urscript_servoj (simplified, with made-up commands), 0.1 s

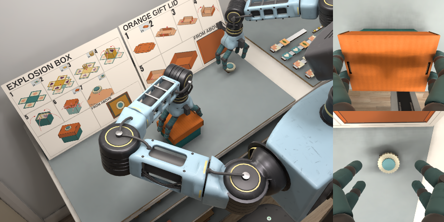R joints 95 32 -112 70 -79 74 -54, 573 -206 912, 0 0 -100, 0 -100 0, 78, tips 19 -47 131, 19 47 131, -19 47 131, -19 -47 131. L joints 95 41 -105 108 -91 78 -22, 445 135 927, 1 1 -100, 2 -100 -1, 112, tips 19 71 128, 19 -71 128, -19 -71 128, -19 72 128. Torso joints 714. Base. Camera -110 489 1870, 53 -29 -80, -57 -82 -8
right: servoj([1.6590, 0.5511, -1.9490, 1.2245, -1.3817, 1.2838, -0.9386])
right: rq_move(77)
right: set_thumb([0.019, -0.047, 0.131])
right: set_index([0.019, 0.047, 0.131])
right: set_middle([-0.019, 0.047, 0.131])
right: set_ring([-0.019, -0.047, 0.131])
left: servoj([1.6516, 0.7099, -1.8294, 1.8802, -1.5945, 1.3590, -0.3871])
left: rq_move(0)
left: set_thumb([0.019, 0.071, 0.128])
left: set_index([0.019, -0.071, 0.128])
left: set_middle([-0.019, -0.071, 0.128])
left: set_ring([-0.019, 0.072, 0.128])
set_torso([0.714])
set_base([0.000, 0.000, 0.0000])

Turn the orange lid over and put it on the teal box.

right: servoj([1.5981, 0.5241, -1.9579, 1.1671, -1.3949, 1.2364, -0.9531])
right: rq_move(119)
right: set_thumb([0.019, -0.035, 0.131])
right: set_index([0.019, 0.035, 0.131])
right: set_middle([-0.019, 0.035, 0.131])
right: set_ring([-0.019, -0.036, 0.131])
left: servoj([1.6476, 0.7132, -1.8295, 1.8777, -1.5947, 1.3520, -0.3927])
left: rq_move(2)
left: set_thumb([0.019, 0.069, 0.129])
left: set_index([0.019, -0.069, 0.129])
left: set_middle([-0.019, -0.069, 0.129])
left: set_ring([-0.019, 0.071, 0.129])
set_base([0.000, 0.000, 0.0001])
